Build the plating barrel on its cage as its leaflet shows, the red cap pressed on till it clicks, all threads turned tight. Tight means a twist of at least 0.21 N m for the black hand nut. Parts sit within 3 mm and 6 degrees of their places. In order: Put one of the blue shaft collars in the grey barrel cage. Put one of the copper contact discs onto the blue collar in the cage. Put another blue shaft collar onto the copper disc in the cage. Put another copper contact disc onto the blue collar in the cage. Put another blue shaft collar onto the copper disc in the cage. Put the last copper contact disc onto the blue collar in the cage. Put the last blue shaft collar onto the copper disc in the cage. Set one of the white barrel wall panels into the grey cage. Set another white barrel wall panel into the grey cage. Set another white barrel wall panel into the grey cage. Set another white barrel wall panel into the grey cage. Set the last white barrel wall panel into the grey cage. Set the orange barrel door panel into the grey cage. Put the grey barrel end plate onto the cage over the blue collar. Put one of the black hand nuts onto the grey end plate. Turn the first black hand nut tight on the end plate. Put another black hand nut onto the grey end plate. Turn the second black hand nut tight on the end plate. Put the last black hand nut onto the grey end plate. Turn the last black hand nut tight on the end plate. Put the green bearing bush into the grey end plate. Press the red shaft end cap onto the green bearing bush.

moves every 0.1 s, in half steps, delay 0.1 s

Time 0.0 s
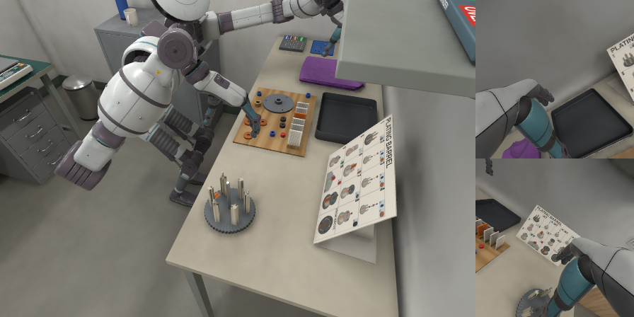C548 R494628400501600500597499475119t521486652i530630654m506630655e387649378 L605635520500600500403500525119t522514652i530370654m506370654e552629628

hold
L500502500
R500502500
Re499500501 L500502500e497496503
Le496490507
Re497498503 Le496488504
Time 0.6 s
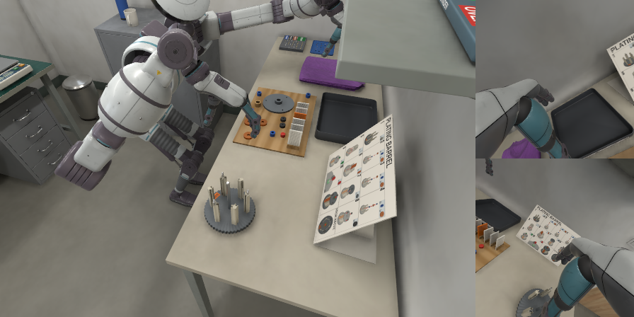C548 R494628400501600500597499475119t521486652i530630654m506630655e387649378 L605635519500600500403500525119t522514652i530370654m506370654e552628628

Re497500503 Le496490504
Re497498503 Le494484506
R500504500e499502504 Le494486506
Re497500506 L500502500e493482507
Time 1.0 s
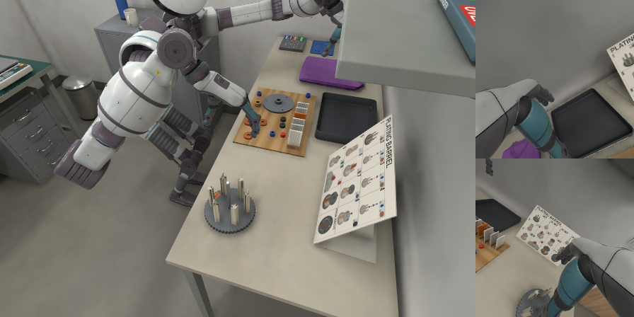C548 R494628400501600500597499475119t521486652i530630654m506630655e387649379 L605635519500600500403500525119t522514652i530370654m506370654e551625629

Re496498507 Le491480508
Re496500507 Le493480507
R500502500e497500508 Le493482507
Re496500510 Le493480507
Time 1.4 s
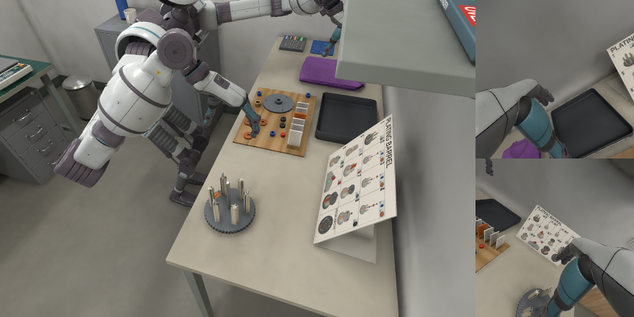C548 R494628400501600500597499475119t521486652i530630654m506630655e386648380 L605635520500600500403500525119t522514652i530370654m506370654e550621631

Re496498510 Le491476508
Re496498510 Le493478507
Re496498510 L499502501e493480507
R499500499e494498511 Le493480507
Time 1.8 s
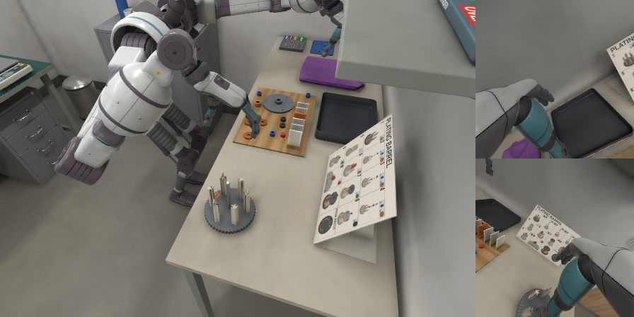C548 R494628400501600500597499475119t521486652i530630654m506630655e385648383 L605636519500600500403500525119t522514652i530370654m506370654e548616632

Re494498511 Le491478506
Re494496511 Le493478504
R499500501e496496513 L500500500e493478504
Re494494514 L500500500e491478506
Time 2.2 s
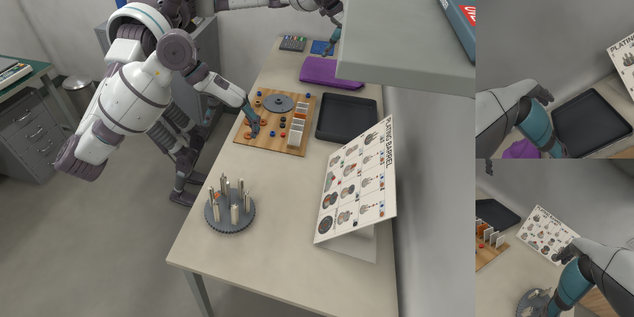C548 R494628400501600500597499475119t521486652i530630654m506630655e384648385 L605636519500600500403500525119t522514652i530370654m506370654e547611633

R500498500e493494513 Le491476506
R500498500e496494510 L500498500e493482504
Re497496506 Le496490501
R500498500 L500498500
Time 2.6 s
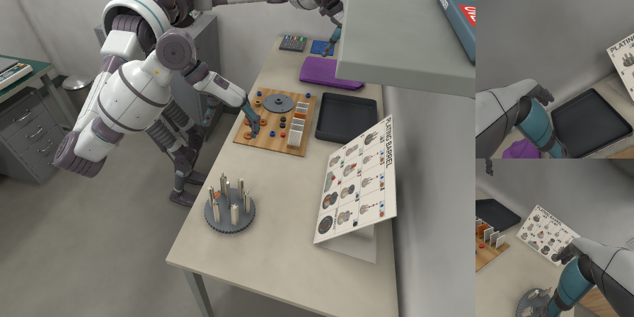C548 R494628400501600500597499475119t521486652i530630654m506630655e382647387 L605635519500600500403500525119t522514652i530370654m506370654e545607634

hold
R500498500
hold
hold
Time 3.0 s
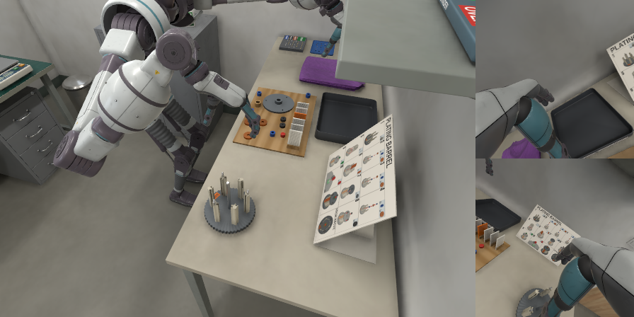C548 R494628400501600500597499475119t521486652i530630654m506630655e382647387 L605635519500600500403500525119t522514652i530370654m506370654e545607634

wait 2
L500500500 B500499500
B499497500
B497494500
B496491500
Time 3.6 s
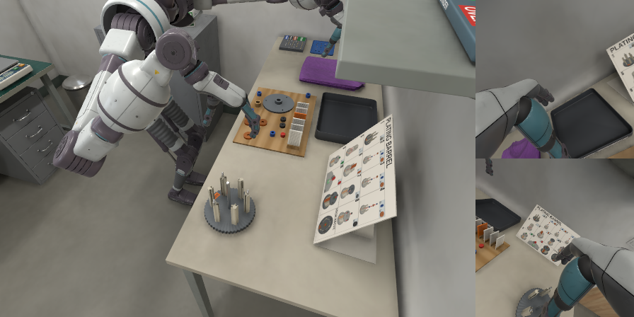C548 R493628400501600500597499475119t521486652i530630654m506630655e381646386 L605635519500600500403500525119t522514652i530370654m506370654e544607633

B495488500
B494485500
B492483500
B491481500
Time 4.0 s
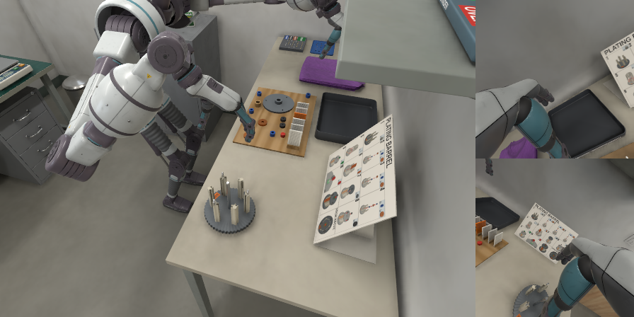C548 R489628394501600500597499475119t521486652i530630654m506630655e377646381 L601635513500600500403500525119t522514652i530370654m506370654e540607628

B490478500
B490475500
B489473500
B488471500
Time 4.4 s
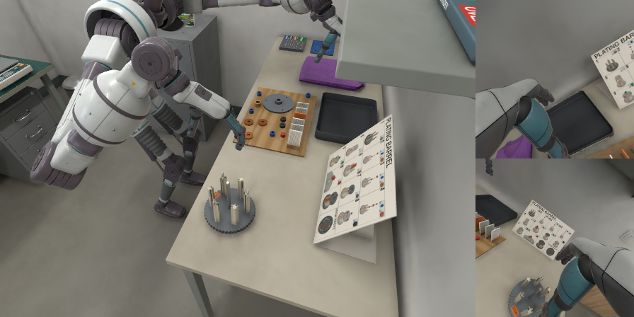C548 R482628385501600500597499475119t521486652i530630654m506630655e370646372 L593635504500600500403500525119t522514652i530370654m506370654e533607619

B487469500
B486468500
B485466500
B484464499
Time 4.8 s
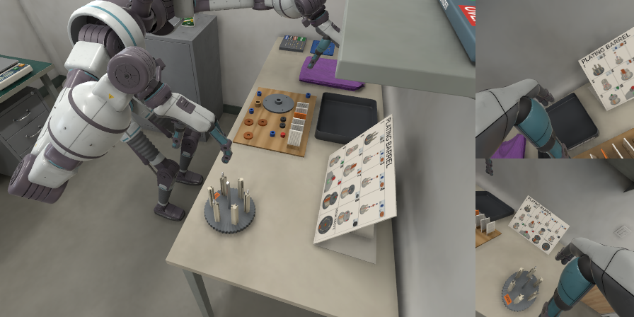C548 R473628373501600500597499475119t521486652i530630654m506630655e361646360 L584635492500600500403500525119t522514652i530370654m506370654e524607607

B484463499
B484462500
B484461500
B483461500
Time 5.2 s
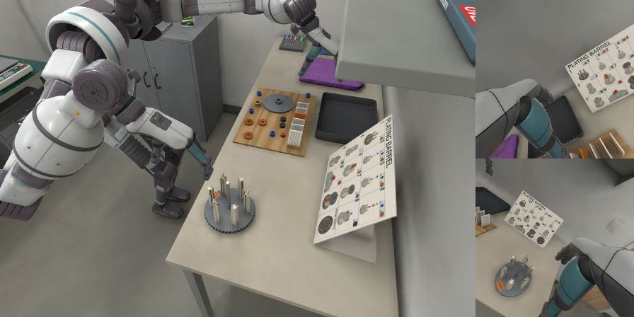C548 R462628359501600500597499475119t521486652i530630654m506630655e350646346 L573635478500600500403500525119t522514652i530370654m506370654e513607592

B483461500
B483460500
B482460500
B482460500
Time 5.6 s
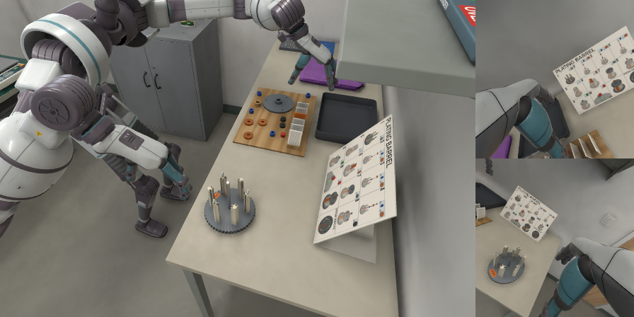C548 R450628344501600500597499475119t521486652i530630654m506630655e338646331 L562635463500600500403500525119t522514652i530370654m506370654e502607578

B483460500
B484461500
B484462500
B484463500
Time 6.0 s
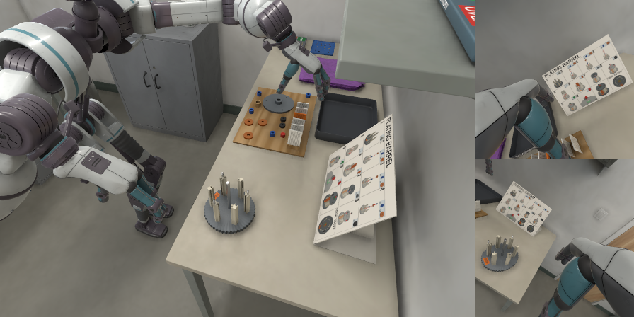C548 R439628329501600500597499475119t521486652i530630654m506630655e327646317 L550635448500600500403500525119t522514652i530370654m506370654e490607563

B484464500
B485466500
B486467500
B487469499
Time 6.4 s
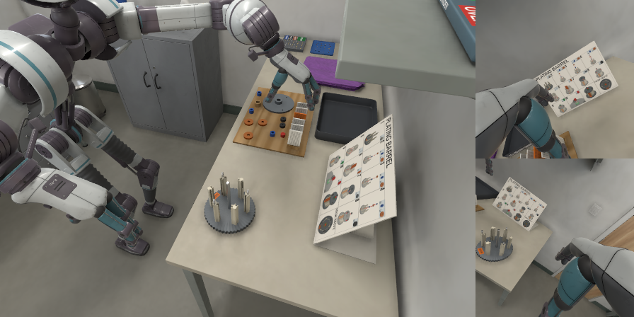C548 R428628316501600500597499475119t521486652i530630654m506630655e317646304 L540635435500600500403500525119t522514652i530370654m506370654e480607550

B487471499
B488473500
B489475501
B490477500
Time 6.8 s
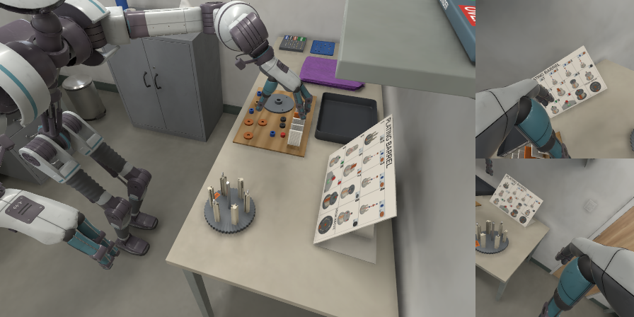C548 R420628306501600500597499475119t521486652i530630654m506630655e309646293 L532635425500600500403500525119t522514652i530370654m506370654e472607540

B492480500
B493483500
B494485500
B494487500
